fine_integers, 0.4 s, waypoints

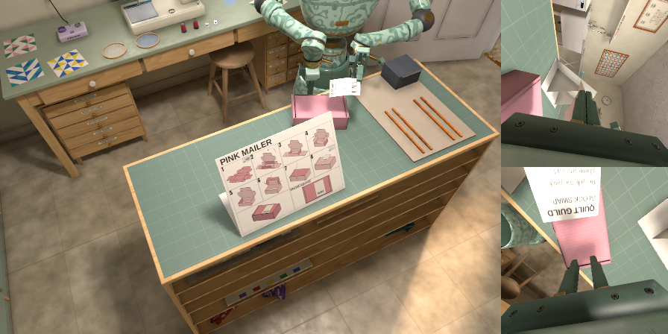R 601 -221 164, 0 2 -100, 100 -9 0, 22. L 602 -36 191, 96 -27 -5, 5 -1 100, 0. Base. Camera 1715 -478 1220, -59 0 -81, 6 100 -4
60079,-22079,16433,-23067,-21148,-147,2193,60231,-3575,19149,13678,10439,9862,4,0,0,0

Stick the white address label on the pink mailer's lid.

60090,-22065,16457,-23068,-21148,-147,2193,58738,-4005,18471,13330,11107,10499,31,-7,11,2
